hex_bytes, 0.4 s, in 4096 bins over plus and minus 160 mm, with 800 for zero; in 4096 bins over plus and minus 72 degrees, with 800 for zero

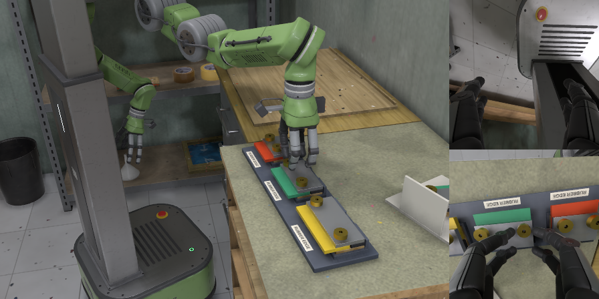R 128 539 878, 0 100 0, -16 0 99, 27, tips 18 -22 147, 18 21 147, -18 21 146, -18 -21 146. L -422 913 1579, -36 91 -22, 53 0 -85, 126, tips 18 74 147, 18 -74 147, -18 -74 147, -18 74 147. Base. Camera 1465, -3 50 86, 100 5 0

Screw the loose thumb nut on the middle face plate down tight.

84B8A57FD8018032C4C99800800800800800800800800800800800800800800800800800800000800800800800800800800800800800800800800800800
